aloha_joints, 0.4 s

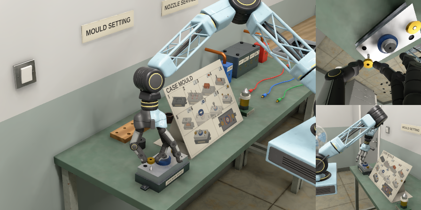R joints -4 54 64 104 -42 55 -155, 455 513 118, -20 12 -97, -53 -85 1, 23, tips 0 -25 175, 30 94 176, 0 21 178, -30 95 176. Torso joints 528. Base. Camera -577 1439 1023, 66 -61 -45, -67 -74 2
[-0.062, 0.942, 1.124, 1.807, -0.740, 0.968, -2.711, 0.15, 0.000, -0.025, 0.175, 0.030, 0.094, 0.176, 0.000, 0.021, 0.178, -0.030, 0.095, 0.176, 0.528, 0.000, 0.000, 0.000]

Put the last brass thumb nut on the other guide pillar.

[-0.067, 0.948, 1.112, 1.815, -0.752, 0.954, -2.705, 0.05, 0.000, -0.016, 0.173, 0.030, 0.095, 0.176, 0.000, 0.008, 0.173, -0.030, 0.095, 0.176, 0.528, 0.000, 0.000, 0.000]
